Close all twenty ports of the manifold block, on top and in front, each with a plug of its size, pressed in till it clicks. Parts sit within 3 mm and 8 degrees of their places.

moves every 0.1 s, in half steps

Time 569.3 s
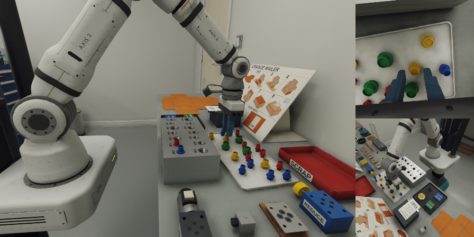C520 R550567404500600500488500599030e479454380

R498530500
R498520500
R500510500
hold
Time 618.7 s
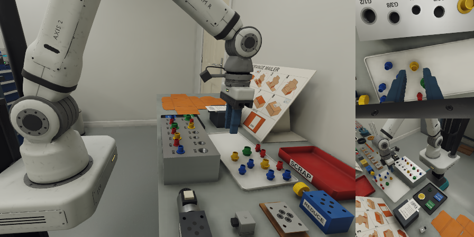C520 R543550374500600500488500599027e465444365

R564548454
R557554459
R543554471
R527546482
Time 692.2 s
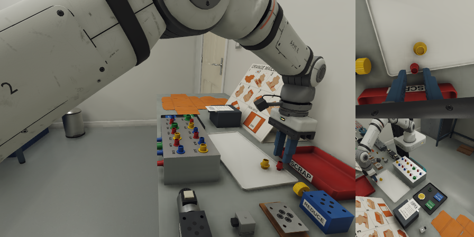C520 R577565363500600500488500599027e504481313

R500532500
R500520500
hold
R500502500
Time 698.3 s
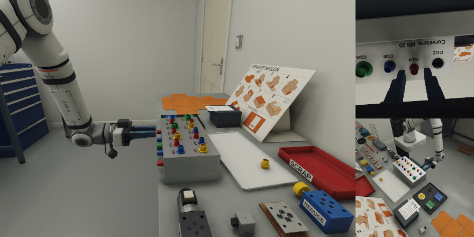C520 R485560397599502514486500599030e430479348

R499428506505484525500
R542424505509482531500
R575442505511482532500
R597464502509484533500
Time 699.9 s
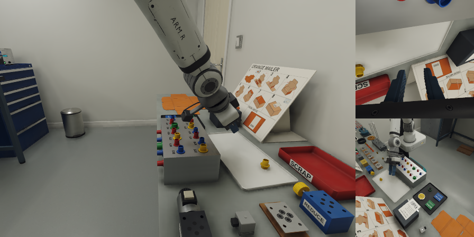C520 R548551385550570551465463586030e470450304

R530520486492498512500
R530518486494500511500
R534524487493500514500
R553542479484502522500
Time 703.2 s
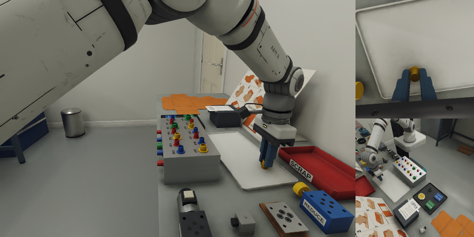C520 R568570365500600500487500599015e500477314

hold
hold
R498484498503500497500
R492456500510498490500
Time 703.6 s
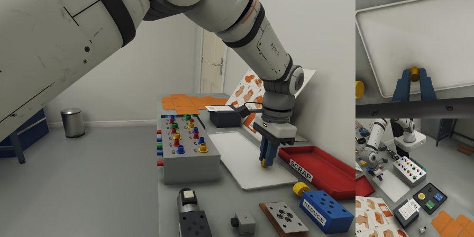C520 R568568365502600502487498599014e499476313

R484428503517496484500
R474410514524494479500
R467408517528494476500
R458414513527494474500
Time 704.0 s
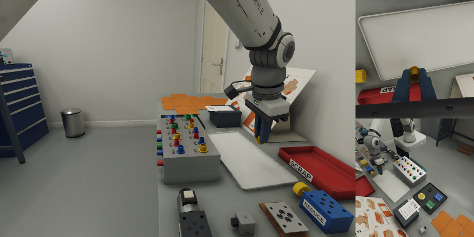C520 R562550367518596521481482597014e486459305

R453436508527494474500
R444462506527494474500
R436488505525494472500
R428510509524496470500
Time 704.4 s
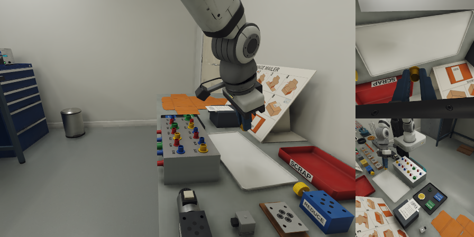C520 R549543368535584540472469591014e470446295

R437518509519498475500
R457512507513500483500
R471506508508502488500
R474506512506500491500
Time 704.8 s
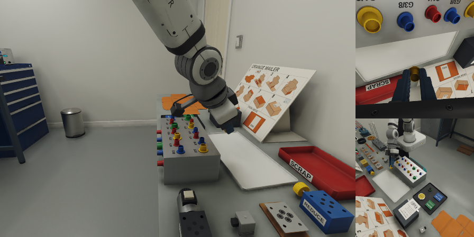C520 R539546370546575548468464588014e463443292

R472506512506500491500
R473506508504502489500
R468504511505502487500
R446498526506504478500
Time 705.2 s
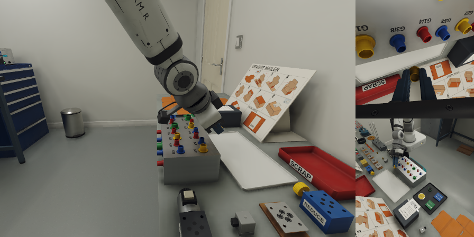C520 R532547372553568550465463586014e459442293

R423492541508506470500
R410488548505510464500
R408488550502512463500
R410494550498514464500
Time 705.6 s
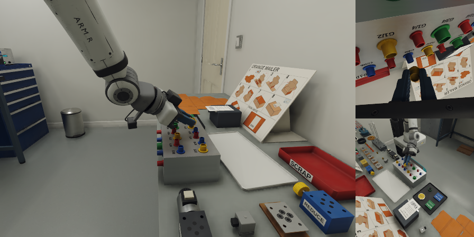C520 R513545382573550547463470588014e450442300

R410498550496514464500
R411502552495516466500
R413506553495518466500
R415516555495518464500
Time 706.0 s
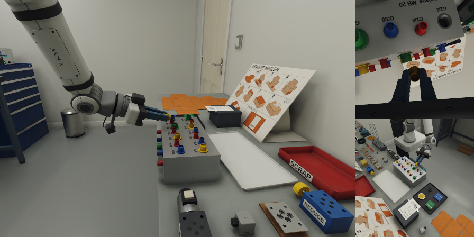C520 R493546393588531535469482593014e439450318

R420530556493518465500
R434550553491518467500
R453566549489520470500
R476568540489520470500
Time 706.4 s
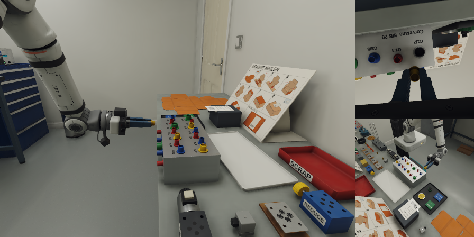C520 R480557404598510520481495598014e428470341

R490556531492520471500
R499532516494512483500
hold
hold
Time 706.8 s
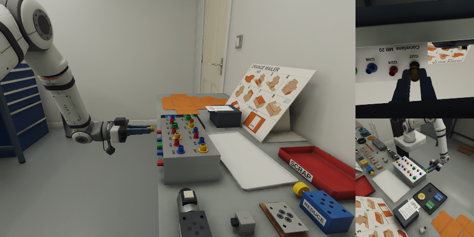C520 R479563407599500512488500599014e426485352

hold
R519500502
R535498503
R535498503
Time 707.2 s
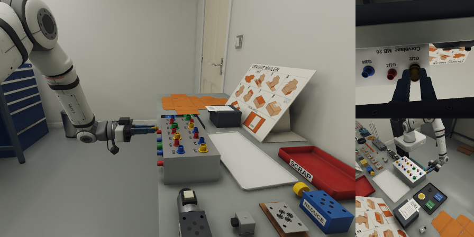C520 R484563408599500512488500599014e428485352

R525498503
R525498501
R527500502
R523500501
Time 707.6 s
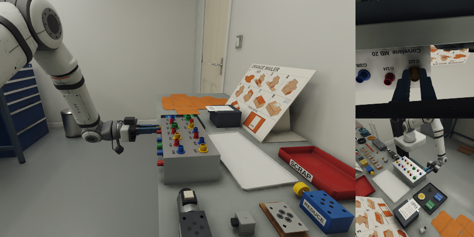C520 R488563408599500512488500599014e431485352

hold
hold
R506500501
R502500500500500500510
hold
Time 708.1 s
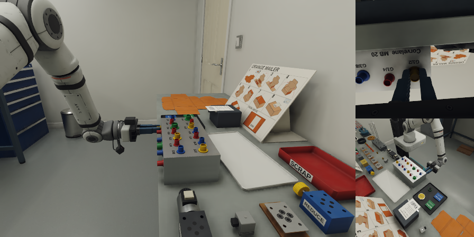C520 R488563408599500512488500599014e432485352

hold
hold
R496498499
R477498497
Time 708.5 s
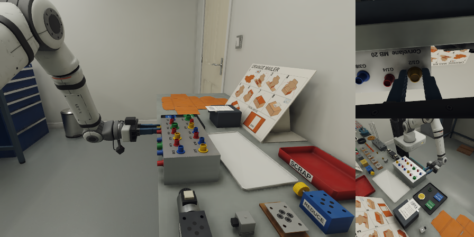C520 R488563408599500512488500599024e432485352

R454498495500500500540
R437496493500500500540
R431492492500500500540
R431482492500500500540
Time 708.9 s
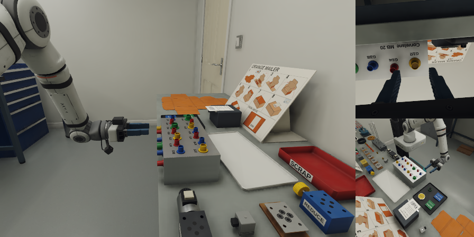C520 R476562407599500513487500599051e424484351

R435472493500500500540
R454468495502500500540
R473472498502502500540
R489482498500502500532
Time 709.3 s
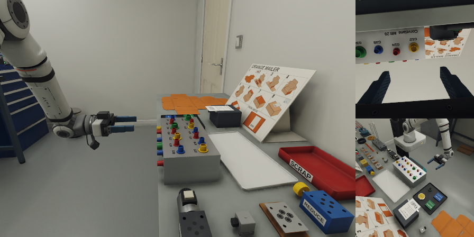C520 R466556406599500512488499599087e418480347

R496494499
hold
hold
hold
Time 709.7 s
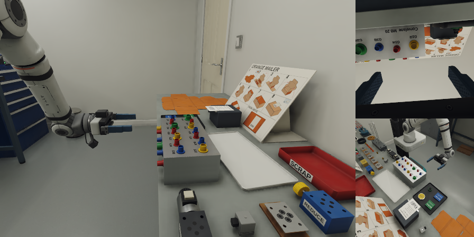C520 R465555405599500512488500599110e417480347

hold
hold
hold
hold
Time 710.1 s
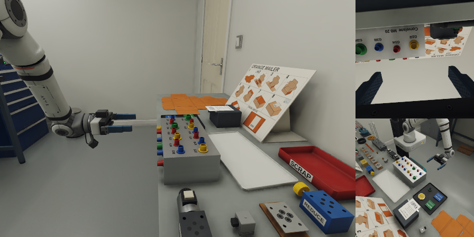C520 R465555405599500512488500599110e417480347

hold
hold
hold
hold
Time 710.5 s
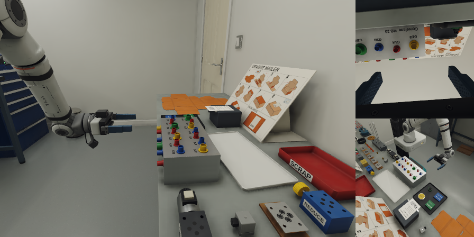C520 R465556405599500512488500599110e417480347

done
